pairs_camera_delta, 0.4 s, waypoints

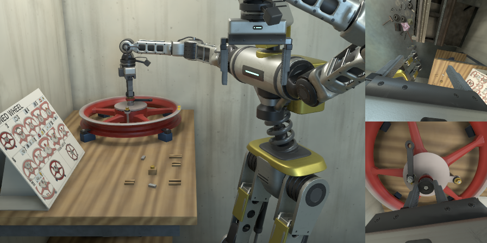R -238 -131 1795, 1 95 32, 26 31 -91, 35. L 148 -89 827, 1 95 33, -100 -1 7, 110. Base. Camera 616, -1 -95 -32

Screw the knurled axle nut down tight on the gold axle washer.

R: position x=+0 y=-1 z=+0 rotation rx=+0.0 ry=+2.2 rz=+0.8 grip=+11 | L: position x=+0 y=+0 z=+0 | base forward=+0 left=+0 turn_left=+0.0
